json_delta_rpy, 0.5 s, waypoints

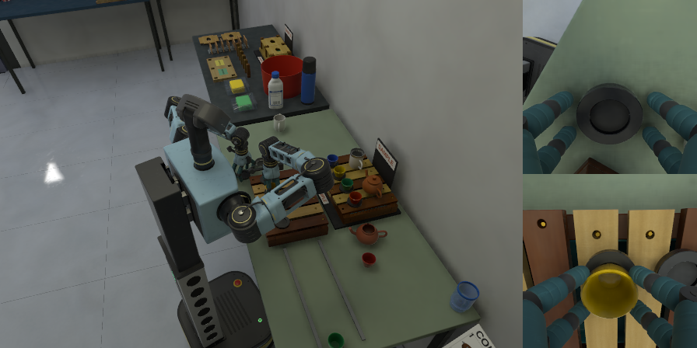R 342 71 942, 0 0 -100, 31 95 0, 34, tips 19 -25 131, 19 25 130, -19 26 131, -19 -26 131. L 321 291 853, 0 0 -100, 94 34 0, 65, tips 19 41 131, 19 -40 131, -19 -40 131, -19 40 131. Base. Camera -203 -870 2072, 34 63 -70, 86 -51 -4

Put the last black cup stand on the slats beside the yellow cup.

{"right": {"position": {"x": 0.0, "y": 0.0, "z": -2.0}, "rotation": {"roll": -0.2, "pitch": -0.2, "yaw": 0.0}, "grip": 0.35, "thumb": {"thumb_x": 0.0, "thumb_y": -4.0, "thumb_z": 0.0}, "index": {"index_x": 0.0, "index_y": 3.4, "index_z": 0.2}, "middle": {"middle_x": 0.0, "middle_y": 3.4, "middle_z": -0.1}, "ring": {"ring_x": 0.0, "ring_y": -3.2, "ring_z": -0.1}}, "left": {"position": {"x": 0.0, "y": 0.0, "z": -2.0}, "rotation": {"roll": 0.0, "pitch": -0.3, "yaw": 0.3}, "grip": 0.41, "thumb": {"thumb_x": 0.0, "thumb_y": -6.8, "thumb_z": 0.1}, "index": {"index_x": 0.0, "index_y": 7.0, "index_z": 0.1}, "middle": {"middle_x": 0.0, "middle_y": 8.0, "middle_z": 0.1}, "ring": {"ring_x": 0.0, "ring_y": -6.9, "ring_z": 0.1}}, "base": {"forward": 0.0, "left": -0.2, "turn_left": 0.0}}
